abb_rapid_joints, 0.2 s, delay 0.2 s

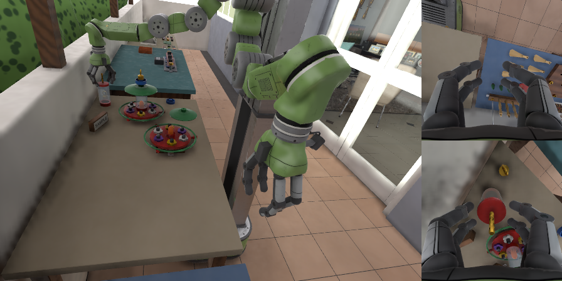R joints 13 36 25 25 147 103 -83, 631 -321 133, 0 0 -100, -79 -61 1, 62, tips 18 -39 146, 18 39 146, -18 39 147, -18 -39 147. L joints 84 -2 74 42 62 -150 -100, 136 654 283, 0 0 -100, -21 98 0, 36, tips 18 26 147, 18 -26 147, -18 -26 147, -18 26 147. Torso joints 847. Base. Camera 343 943 611, -22 -81 -54, -97 18 13
T_ROB_R: MoveAbsJ [12.6,35.6,25.1,24.9,147.4,103.5,-82.8], vmax, fine, tool0;
T_ROB_R: g_MoveTo 61.8;
T_ROB_R: Set_thumb [18.3,-38.6,146.2];
T_ROB_R: Set_index [18.4,39.1,146.5];
T_ROB_R: Set_middle [-18.4,38.7,146.6];
T_ROB_R: Set_ring [-18.4,-38.8,146.5];
T_ROB_L: MoveAbsJ [83.5,-2.1,73.8,42.0,62.2,-150.0,-99.6], vmax, fine, tool0;
T_ROB_L: g_MoveTo 36.2;
T_ROB_L: Set_thumb [18.4,26.2,146.8];
T_ROB_L: Set_index [18.4,-26.0,147.1];
T_ROB_L: Set_middle [-18.4,-26.4,146.6];
T_ROB_L: Set_ring [-18.4,26.1,146.9];
Set_torso [846.5];
Set_base [0.0,0.0,0.0];

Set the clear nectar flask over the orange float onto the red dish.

T_ROB_R: MoveAbsJ [12.6,36.5,22.5,24.8,148.8,100.4,-81.5], vmax, fine, tool0;
T_ROB_R: Set_index [18.4,39.0,147.2];
T_ROB_R: Set_middle [-18.4,38.8,146.6];
T_ROB_R: Set_ring [-18.4,-39.1,146.6];
T_ROB_L: Set_thumb [18.4,26.1,146.9];
T_ROB_L: Set_index [18.4,-26.5,147.1];
T_ROB_L: Set_middle [-18.4,-26.5,146.5];
T_ROB_L: Set_ring [-18.4,25.8,146.8];
Set_base [0.2,-0.1,0.0];
